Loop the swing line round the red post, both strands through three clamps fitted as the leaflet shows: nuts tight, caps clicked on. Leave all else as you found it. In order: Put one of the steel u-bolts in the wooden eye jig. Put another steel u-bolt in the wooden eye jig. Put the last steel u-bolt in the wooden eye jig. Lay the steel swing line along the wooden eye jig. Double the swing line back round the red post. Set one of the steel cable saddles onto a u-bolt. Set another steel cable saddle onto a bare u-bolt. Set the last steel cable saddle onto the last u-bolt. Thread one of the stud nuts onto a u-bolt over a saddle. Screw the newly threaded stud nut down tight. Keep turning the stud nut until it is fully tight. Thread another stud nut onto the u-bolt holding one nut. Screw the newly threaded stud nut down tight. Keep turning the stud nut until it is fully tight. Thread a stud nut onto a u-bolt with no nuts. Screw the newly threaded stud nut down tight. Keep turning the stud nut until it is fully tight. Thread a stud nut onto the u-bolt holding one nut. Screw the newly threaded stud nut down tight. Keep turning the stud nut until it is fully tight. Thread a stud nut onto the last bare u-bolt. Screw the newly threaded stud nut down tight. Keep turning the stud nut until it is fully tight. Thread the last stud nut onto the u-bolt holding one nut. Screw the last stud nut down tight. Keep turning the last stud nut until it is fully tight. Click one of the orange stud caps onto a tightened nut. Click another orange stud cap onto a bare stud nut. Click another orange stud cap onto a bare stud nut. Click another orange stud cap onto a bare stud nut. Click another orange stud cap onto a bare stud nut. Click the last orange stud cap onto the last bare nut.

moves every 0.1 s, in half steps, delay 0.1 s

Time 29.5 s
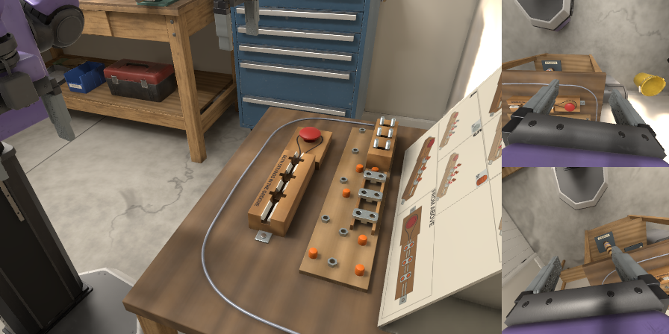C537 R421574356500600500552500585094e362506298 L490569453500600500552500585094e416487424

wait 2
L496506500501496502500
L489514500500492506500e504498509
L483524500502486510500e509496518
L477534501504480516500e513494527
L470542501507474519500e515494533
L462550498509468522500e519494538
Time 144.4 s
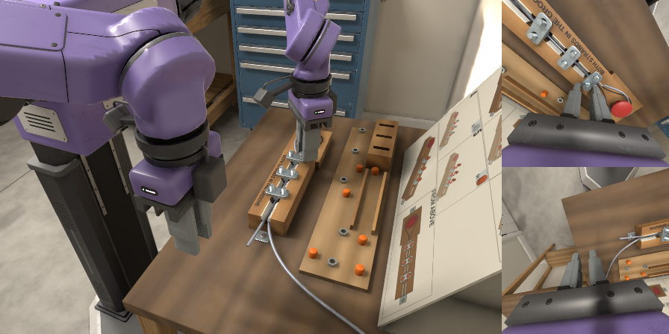C537 R479586325500600500542500591018e400510308 L522607397500600500458500591020e508505466

L499500504500448500500
hold
hold
hold
L501498496500548500480
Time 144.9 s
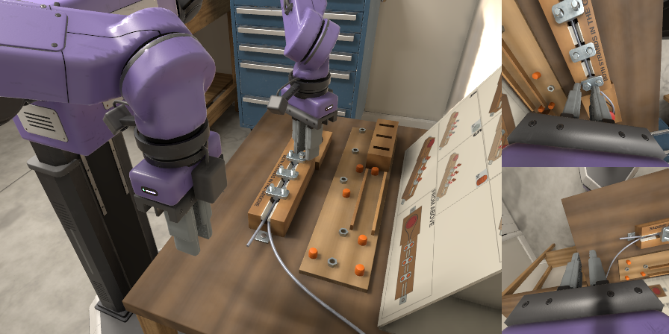C537 R479586325499600500542500591018e400510308 L521607398500600500439500579020e506502464

L502500493500594500500e535534522
L503500489500630500500
L503500487500640500500e549554529
L499500488500642500500e543554524
L496500486500642500500e541556522
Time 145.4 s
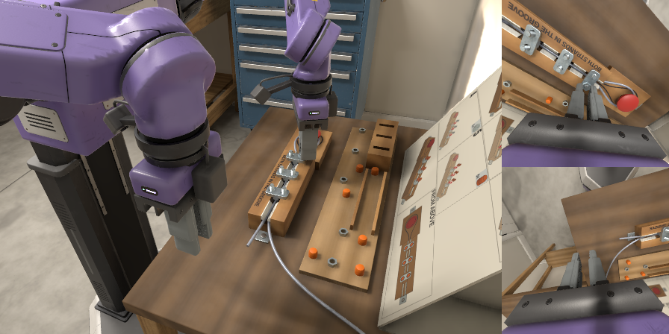C537 R479586325500600500542500591018e400510308 L522607396500600500507500600012e512508468

L495500489500642500500e536554519
L493502489501642502500e531552517
L492502492501642502500e529552515
L490502492498634501500e524548514
L493500496498596501500e516532512
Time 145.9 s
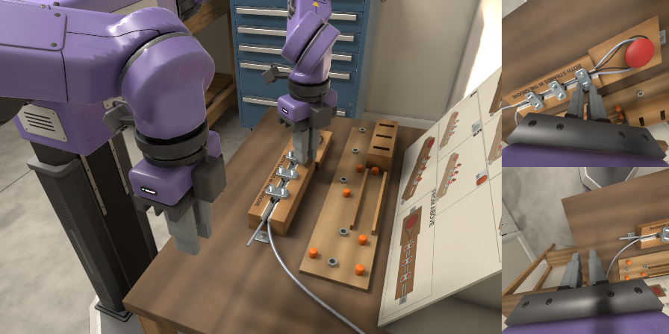C537 R479586325500600500542500591018e400510308 L520607394500600501594500535012e520522472

L497500497498544501510
L504500499500472500508
L507500502500412500500e485470491
L510500506500374500500
L508500508500360500500e477456490
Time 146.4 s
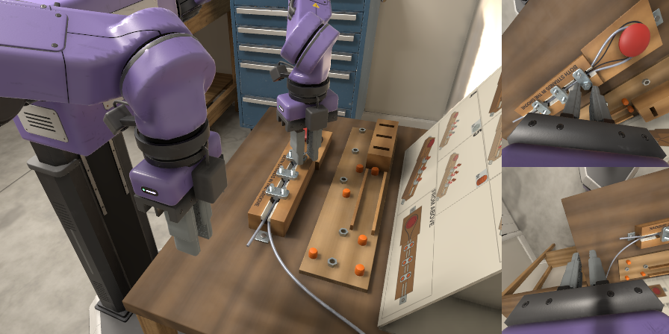C537 R479586325500600500542500591018e400510308 L521607394500600500585500552020e519520472

L509500510500358500500e472452487
L507500511500358500500e469452485
L503500512500358500500e464448482
L501498512500356500500e460448480
L497498513500356500500e455448477
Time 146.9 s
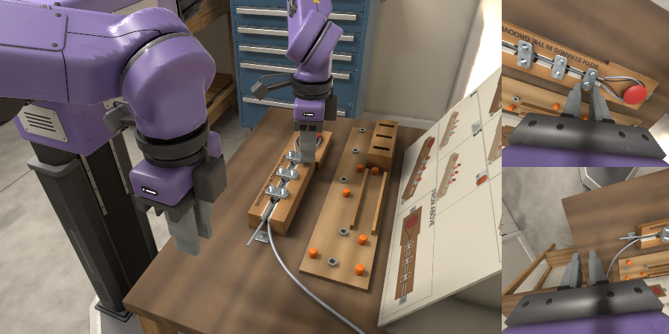C537 R479586325499600500542500591018e400510308 L522607396500600500498500600020e512509468

L497498511499364498500e454452475
L498500509499404498500e466466480
L499500504500456500480
L501500498500530500500
L504500493500588500500e532532519
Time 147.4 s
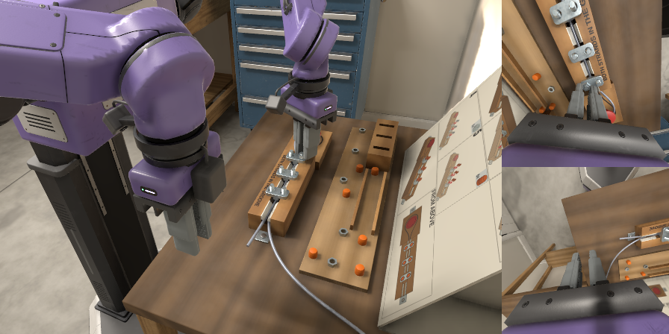C537 R479586325500600500542500591018e400510308 L521607398500600500441500581013e506503465

L503500489500626500500
L503500487500640500500e546554527
L501500487500642500500e543556524
L497500488500642500500e541556522
L495502489500642500500e536554518
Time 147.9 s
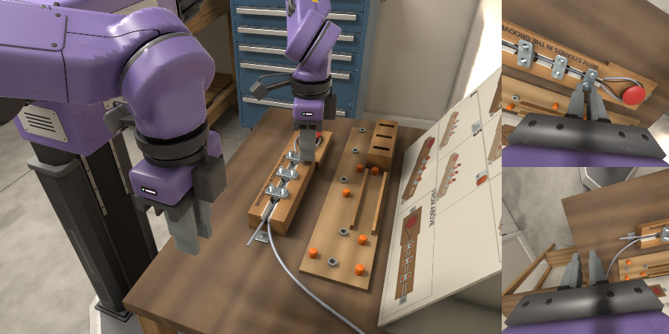C537 R479586325500600500542500591018e400511308 L522607395500600500537500593012e516514470

L493502489500642500500e531552517
L491502490500644500500e529552515
L490500492498636501500e524548514
L493500496498596501500
L497500497498544501510
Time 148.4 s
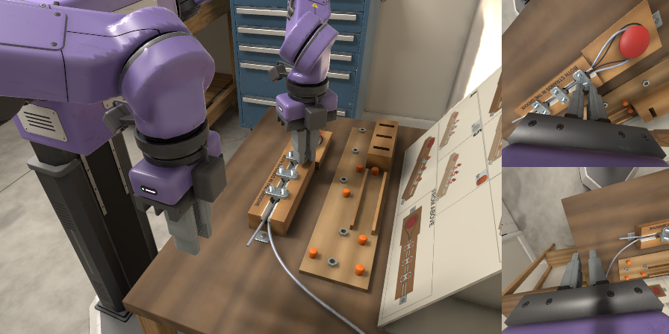C537 R479586326500600500542500591018e400510308 L520607394500600500596500527012e520522472

L504500499500470500508
L507502502500412500500e485472491
L507500504500374500500
L508500508500360500500e476454488
L509498510500358500500e472450487
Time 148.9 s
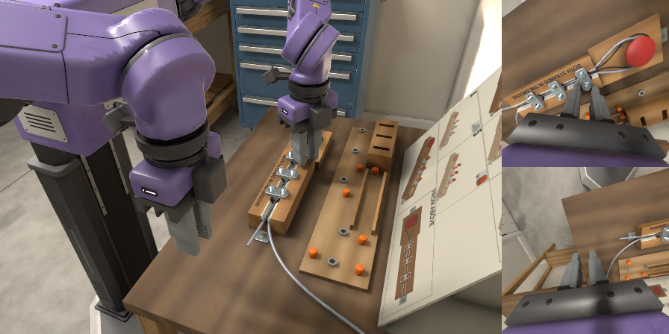C537 R479586325500600500542500591018e400511308 L521607394500600500580500560020e519520472

L507500511500358500500e469450485
L503500512500358500500e464448482
L501498512500356500500e460448480
L499498513500356500500e455448477
L497498511499364498500e454452475
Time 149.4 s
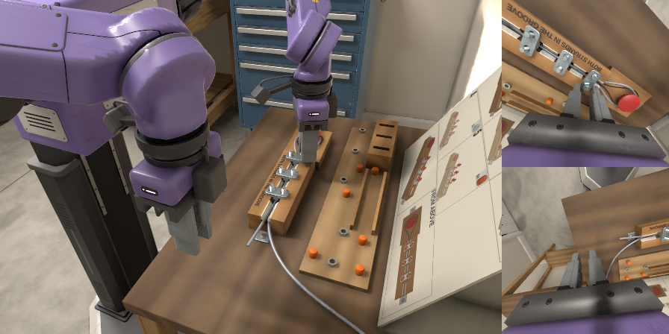C537 R479586325499600500542500591018e400510308 L522607397500600500487500599020e513509468

L498500509499404498500e466466482
L499500504500458500480
L501500498500530500500
L504500493500588500500e532532519
L503500489500626500500
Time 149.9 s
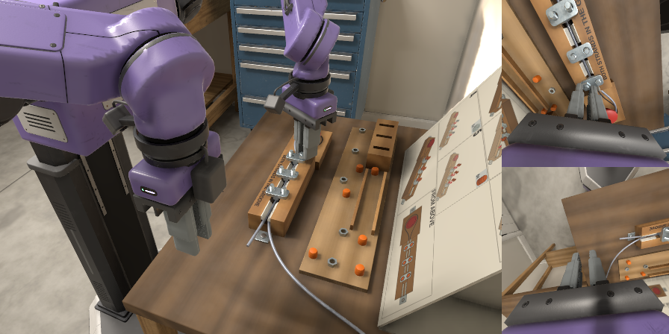C537 R479586325500600500542500591018e400510308 L522607397500600500457500590013e508505466

L501500487500640500500e546554527
L499500488500642500500e543554524
L497500488500642500500e541556522
L495502489501642502500e536554518
L493502489501642502500e531554515
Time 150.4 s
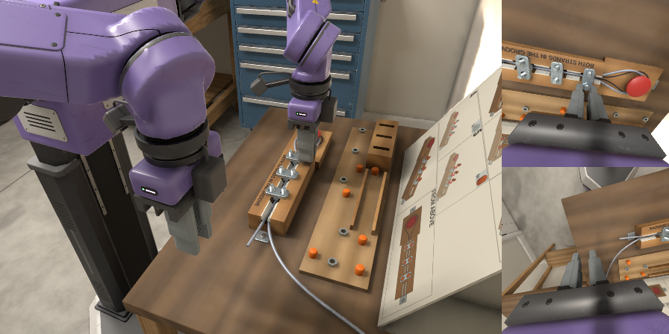C537 R479586325500600500542500591018e400510308 L521607395501600500547499588012e516514470

L492502492501642502500e526552514
L490502492498634501500e522548515
L493500496498596501500
L497500497498552501500
hold
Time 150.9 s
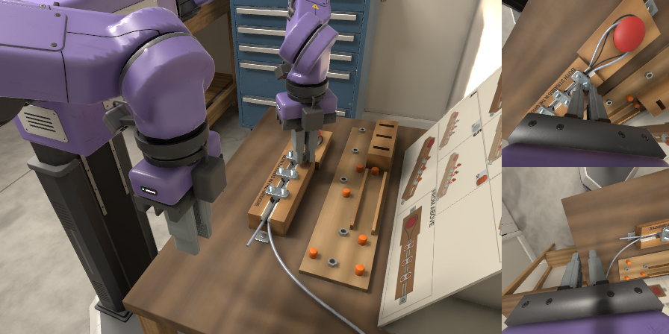C537 R479586326500600500542500591018e400511308 L520607394500600500599500515012e521525473

hold
hold
hold
L504500499499452498510
L509500502499406498508e485468491
L511500503499368498500e479454489
